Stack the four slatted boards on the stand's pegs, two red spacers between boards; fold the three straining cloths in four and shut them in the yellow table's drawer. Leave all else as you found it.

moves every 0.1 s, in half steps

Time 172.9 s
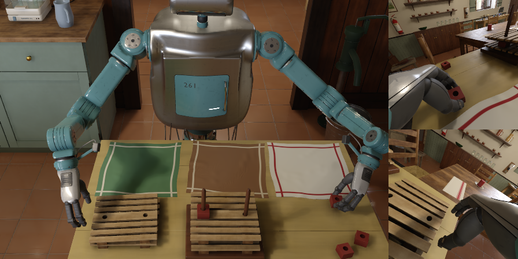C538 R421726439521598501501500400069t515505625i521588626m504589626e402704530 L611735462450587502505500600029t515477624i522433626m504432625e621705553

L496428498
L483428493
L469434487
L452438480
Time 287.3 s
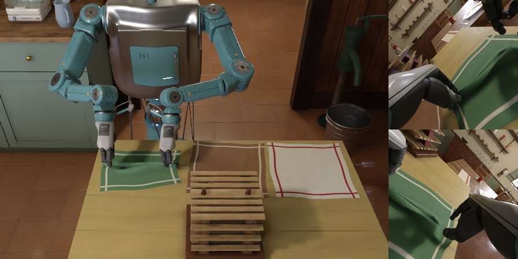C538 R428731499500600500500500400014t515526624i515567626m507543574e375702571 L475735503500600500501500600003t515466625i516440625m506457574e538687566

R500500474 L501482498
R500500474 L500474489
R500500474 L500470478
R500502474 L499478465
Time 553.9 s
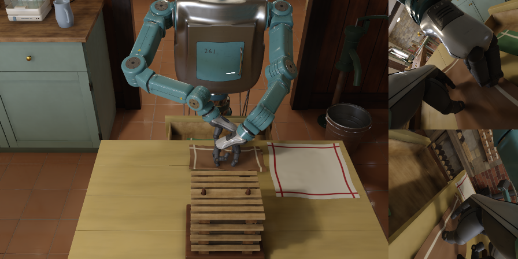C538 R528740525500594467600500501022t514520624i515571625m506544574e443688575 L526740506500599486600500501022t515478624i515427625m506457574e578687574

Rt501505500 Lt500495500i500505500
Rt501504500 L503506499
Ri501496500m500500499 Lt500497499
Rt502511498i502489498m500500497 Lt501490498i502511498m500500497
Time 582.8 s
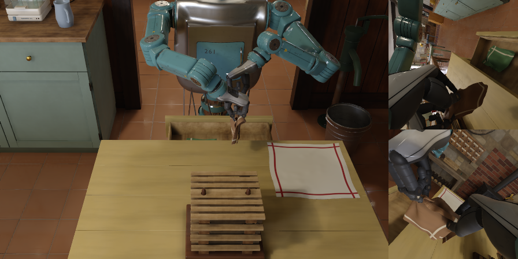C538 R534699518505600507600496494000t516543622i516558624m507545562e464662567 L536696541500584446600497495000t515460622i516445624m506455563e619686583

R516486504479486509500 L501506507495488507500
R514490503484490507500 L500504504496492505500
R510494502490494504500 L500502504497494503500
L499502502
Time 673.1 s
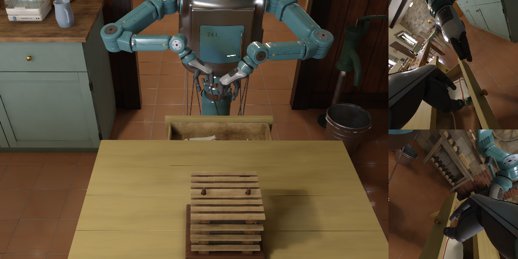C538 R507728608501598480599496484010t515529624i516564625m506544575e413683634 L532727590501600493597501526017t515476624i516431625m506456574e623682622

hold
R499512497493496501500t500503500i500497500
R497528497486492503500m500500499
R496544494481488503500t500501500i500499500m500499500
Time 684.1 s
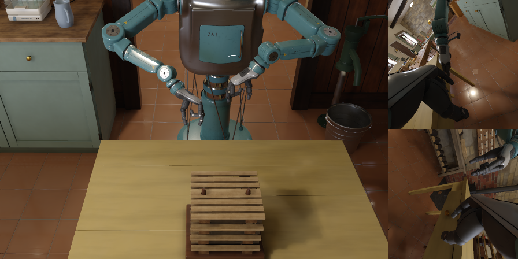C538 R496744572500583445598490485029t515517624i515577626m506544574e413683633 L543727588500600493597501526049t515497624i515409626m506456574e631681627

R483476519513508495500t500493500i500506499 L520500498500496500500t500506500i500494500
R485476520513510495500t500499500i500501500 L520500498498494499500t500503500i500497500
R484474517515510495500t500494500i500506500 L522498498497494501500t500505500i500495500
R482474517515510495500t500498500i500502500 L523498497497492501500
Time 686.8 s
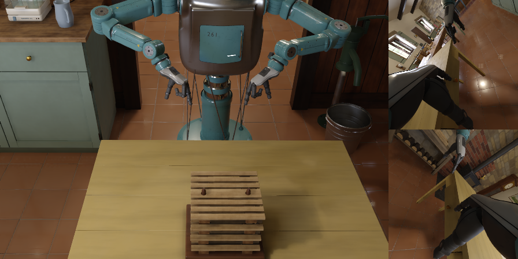C538 R482727585500598479587490452070t515488623i515602625m506544574e401669645 L562726586500599486586507550072t515512623i515394623m506456574e645680640

hold
hold
hold
hold
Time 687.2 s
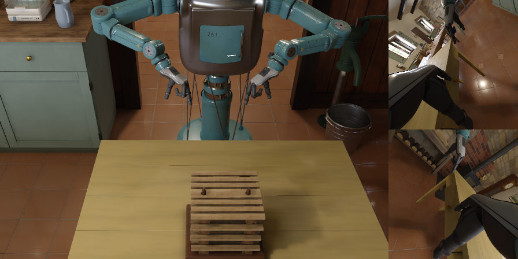C538 R482727585500598479587490452070t515488623i515602625m506544574e401669645 L561726586500599486586507550072t515512623i515394623m506456574e645680640

hold
hold
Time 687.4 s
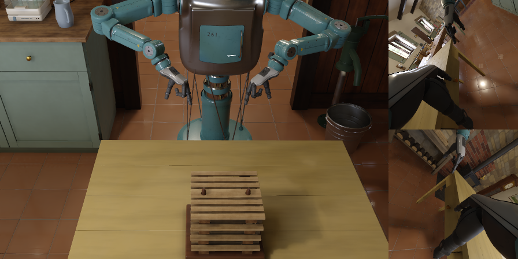C538 R482727585500598479587490452070t515488623i515602625m506544574e401669645 L561726586500599486586507550072t515512623i515394623m506456574e645680640

hold
hold
hold
hold
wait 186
done
